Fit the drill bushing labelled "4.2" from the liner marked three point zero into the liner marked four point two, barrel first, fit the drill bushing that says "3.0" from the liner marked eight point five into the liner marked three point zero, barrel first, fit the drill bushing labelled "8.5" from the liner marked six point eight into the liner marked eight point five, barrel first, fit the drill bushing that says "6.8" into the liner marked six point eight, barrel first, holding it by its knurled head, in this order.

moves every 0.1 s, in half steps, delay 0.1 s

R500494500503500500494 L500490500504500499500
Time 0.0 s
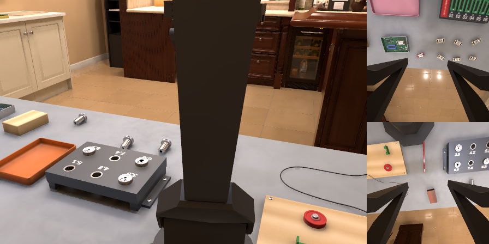C523 R513535374500600499406500535066 L318536480500600499406500535066

R493500498
R482506495506498500493
R464520492
R444534491508496500494
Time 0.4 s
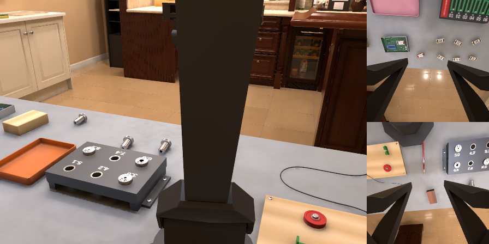C523 R511537373500600499406500534053 L318536480500600499406500535066

R430546491
R421556490507494502494
R418566490
R417576491504494502496
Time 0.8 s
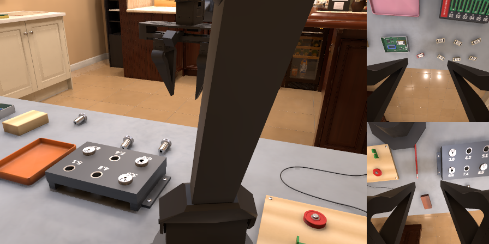C523 R500546372500600501406500533041 L318536480500600499406500535066

R414582491501494501500
R411586491500494500500
R414588491500494500500
R417588491501494499500
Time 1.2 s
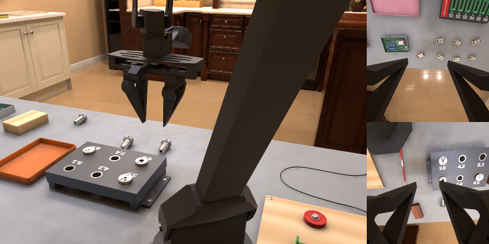C523 R487558371499600502405499532037 L318536480500600499406500535066

R430586491503494500500
R445580490
R465566491500496500500
R483550493500496500500
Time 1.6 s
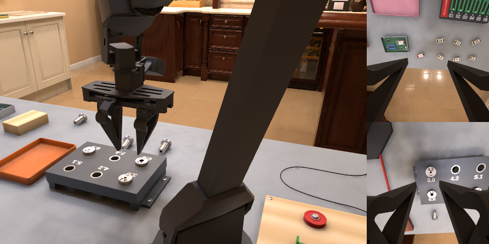C523 R477571370499600503405498530037 L318536480500600499406500535066

R493534495
R497524497
hold
hold
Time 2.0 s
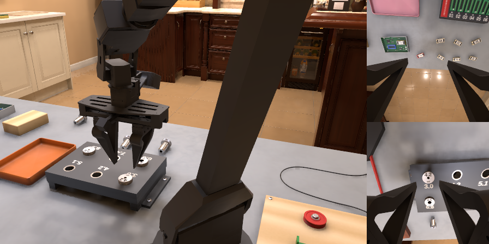C523 R477575370499600503404498529037 L318536480500600499406500535066

hold
hold
R499510499
R499518499
R499526499
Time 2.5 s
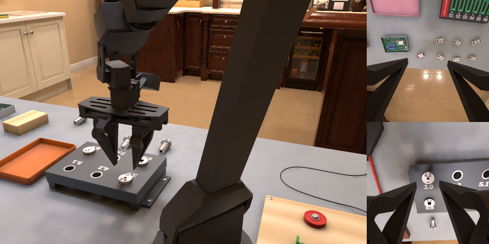C523 R476576370499600503404498528037 L318536480500600499406500535066

R499532499
R499534499
R499532499
R499526499
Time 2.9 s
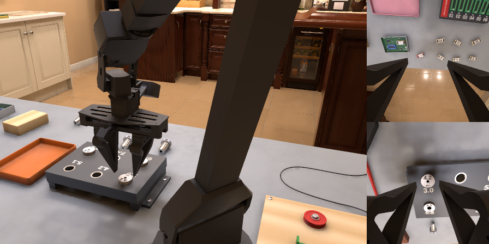C523 R476580370499600503404498528037 L318536480500600499406500535066

R499520499
hold
hold
hold
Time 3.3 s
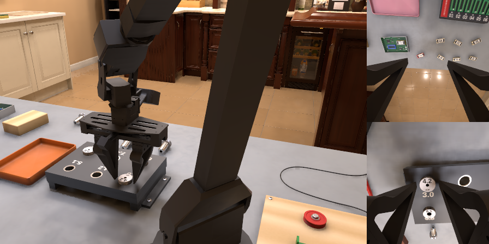C523 R476583370499600503404498528037 L318536480500600499406500535066

R500502497499500499462
hold
hold
hold
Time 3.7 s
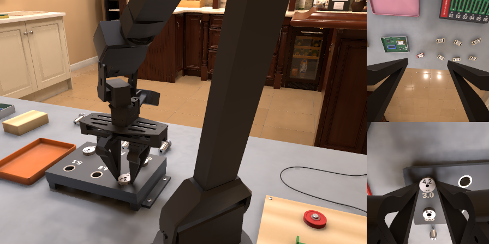C523 R476583370499600503404499528025 L318536480500600499406500535066

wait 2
R496480504503502503500
R494458508504502504500
R492434510
R488416511
R459420518504500504500
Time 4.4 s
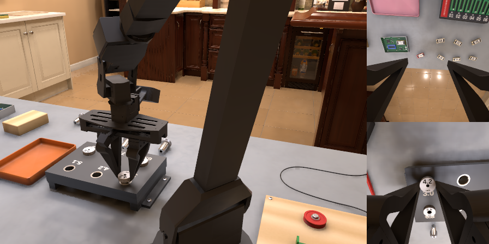C523 R476579370500600502404499529025 L318536480500600499406500535066

R428434527503500503500
R406456531
R408484529
R429504523
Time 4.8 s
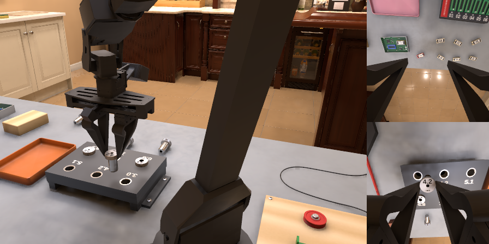C523 R467571373499600502404499529025 L318536480500600499406500535066

R457512518503498503500
R480514510503500503500
R496512504501500501500
R500510500
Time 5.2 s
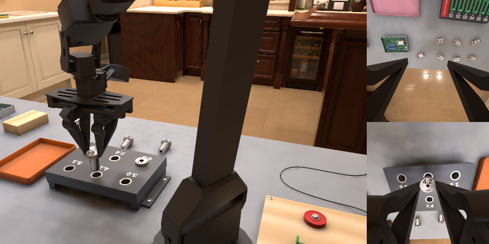C523 R461573375499600502404498529025 L318536480500600499406500535066

hold
hold
hold
R501504501 L500488500
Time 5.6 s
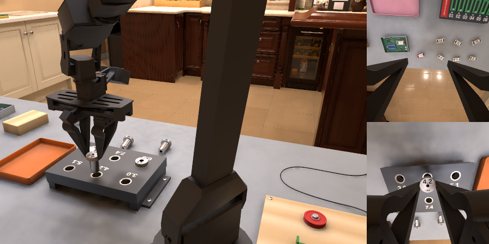C523 R461574375499600502404498529025 L318536480500600499406500535066

R503506503
R503510503
R504512502
R503514500
R503514500
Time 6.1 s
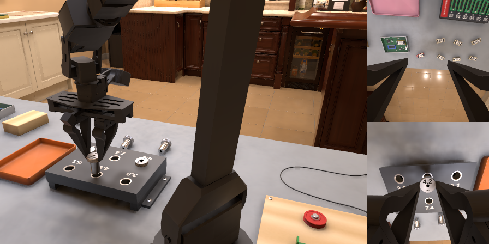C523 R461575375499600502404499529025 L318536480500600499406500535066

R500512500
R500512500
hold
hold
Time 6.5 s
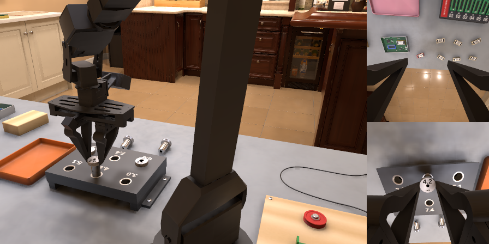C523 R461577375499600502404498529025 L318536480500600499406500535066

hold
hold
R501512499
R501522499
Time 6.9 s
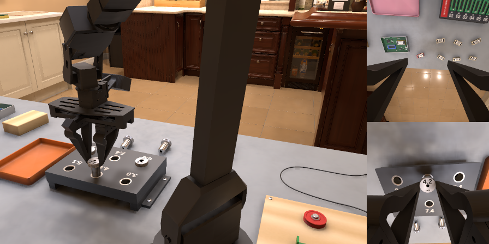C523 R461578375499600502404498529025 L318536480500600499406500535066

R501530499
R501530499
R501524499
R501518499497500500513
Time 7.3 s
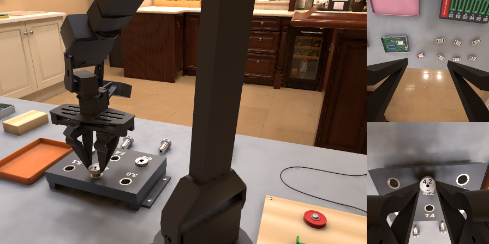C523 R461582375499600502404498529025 L318536480500600499406500535066

hold
hold
hold
R501502501
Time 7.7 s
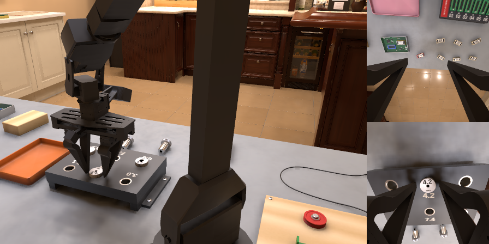C523 R462583375499600501404499529038 L318536480500600499406500535066

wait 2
R497476506503500503500
R494454511505500506500
R489440521507500505500
R481430539
R473442562507500505500
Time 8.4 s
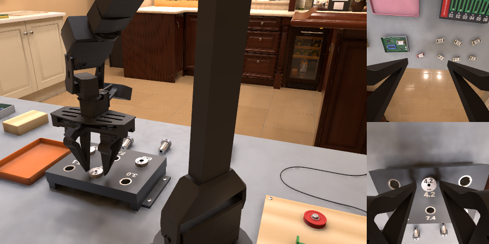C523 R461580375499600501404499529038 L318536480500600499406500535066

R465458583504500502500
R463478596503500500500
R461490597
R468498580
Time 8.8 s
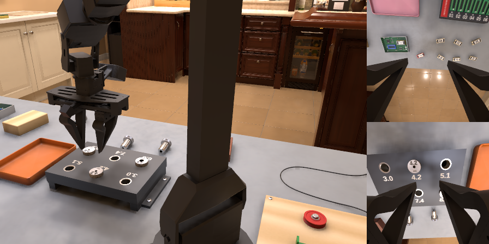C523 R457575387499600502404498529038 L318536480500600499406500535066

R474502561
R482510540504500502500
R487514525
R494516514504500502500
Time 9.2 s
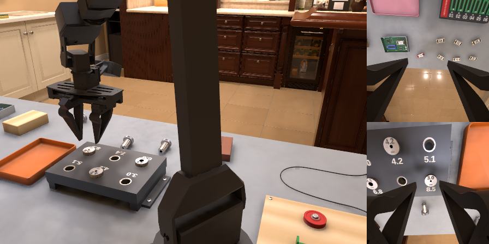C523 R453577395499600502404499529038 L318536480500600499406500535066

R497514506503500500500
R500510500
hold
hold
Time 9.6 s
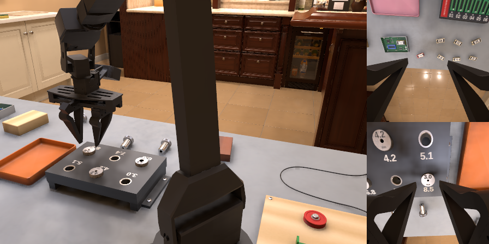C523 R453579396499600503404498529038 L318536480500600499406500535066

hold
R497508497
R496514498500500500500
R494520497
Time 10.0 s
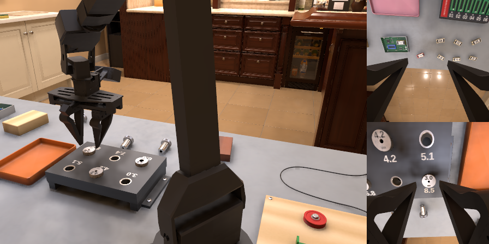C523 R453580395499600503404499529038 L318536480500600499406500535066

R496522498
R497518497
R499512499
hold
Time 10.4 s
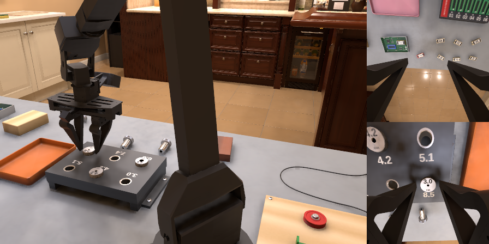C523 R453583395500600503404499529038 L318536480500600499406500535066

hold
hold
R499500499500500500462
hold
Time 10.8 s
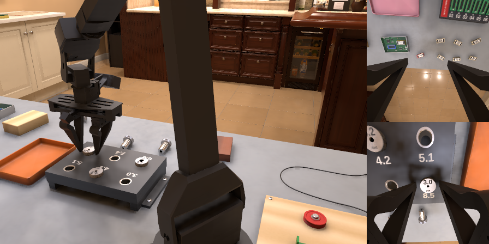C523 R453583395500600503404499529032 L318536480500600499406500535066

hold
R500500500
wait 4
R497470506503500503500
R492442510505500506500
R492416510507502507500
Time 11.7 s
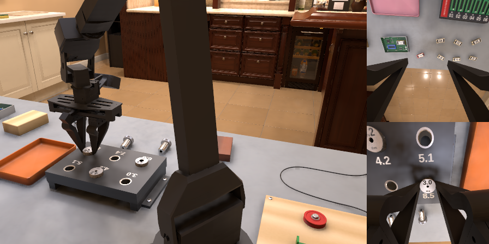C523 R452583395500600503404499529025 L318536480500600499406500535066

R495398507
R506406492508500506500
R523426474507500505500
R543444453506500503500
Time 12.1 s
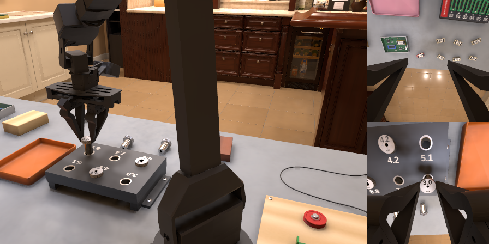C523 R453574394499600502404499529025 L318536480500600499406500535066

R564458434
R576466423
R581472419
R581480419
